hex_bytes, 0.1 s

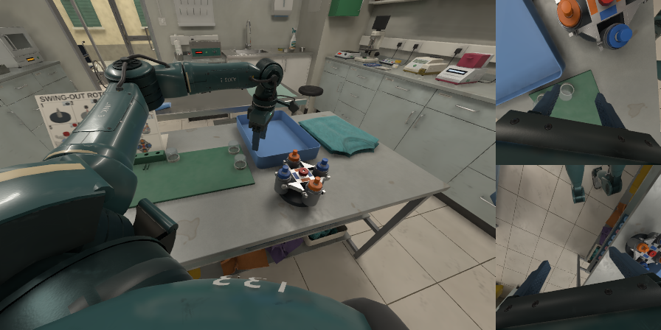R 351 154 86, 0 100 0, -82 0 57, 110. L 39 309 482, -6 100 4, -38 1 -93, 66. Base. Head 35 41. Camera 486, 0 66 76, 100 0 0

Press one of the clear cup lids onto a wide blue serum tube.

80080080080080080000071B7B888F7FE824802661800800800800800
